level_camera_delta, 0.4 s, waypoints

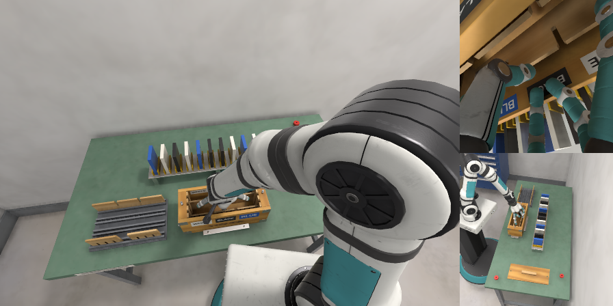R -28 709 358, -2 92 40, -14 -39 91, 22, tips 0 -15 147, 90 -29 145, 12 16 148, -12 18 149, -90 -29 145. Base. Camera 826, 0 79 62, 100 0 0

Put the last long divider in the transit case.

R463434499496499499501t500498500i515495491m499499499r500498498l487496492 B500500500
